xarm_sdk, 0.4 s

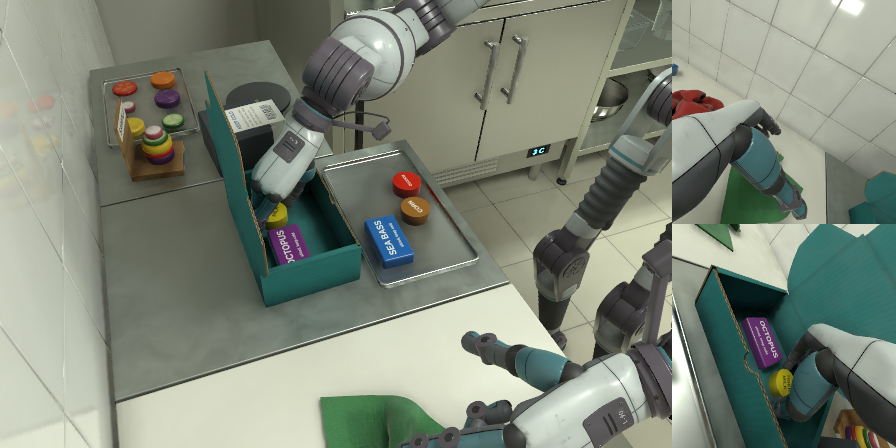R 759 -231 27, 11 -28 -95, 94 35 0, 34, tips 20 20 153, 21 95 155, 9 55 80. L 798 227 169, 34 -77 -54, -91 -41 1, 83, tips 21 14 152, 22 -125 154, 8 -54 93. Base. Camera 1026 397 670, -37 -60 -71, -85 53 -1
right.set_servo_cartesian([759.3, -231.3, 27.2, 179.8, 17.5, 110.6])
right.set_gripper_position(241)
right.move_thumb(19.8, 20.5, 152.8)
right.move_index(21.4, 94.7, 154.6)
right.move_middle(8.7, 54.7, 79.8)
left.set_servo_cartesian([798.0, 226.8, 168.6, 179.0, -57.2, -64.8])
left.set_gripper_position(594)
left.move_thumb(21.4, 13.8, 151.8)
left.move_index(21.8, -125.5, 154.1)
left.move_middle(8.2, -53.9, 93.1)
base.move(0.0, 0.0, 0.0)

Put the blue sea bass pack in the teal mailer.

right.set_servo_cartesian([755.8, -231.4, 60.6, 179.8, 17.5, 110.6])
right.set_gripper_position(335)
right.move_thumb(20.8, 11.5, 152.8)
right.move_index(21.4, 103.7, 154.6)
right.move_middle(8.7, 54.0, 91.8)
left.set_servo_cartesian([798.1, 226.8, 168.0, 179.0, -57.2, -64.8])
left.set_gripper_position(595)
left.move_thumb(21.3, 13.5, 151.9)
left.move_index(21.6, -129.5, 152.5)
left.move_middle(8.1, -53.7, 93.6)
base.move(-0.1, 0.0, 0.0)
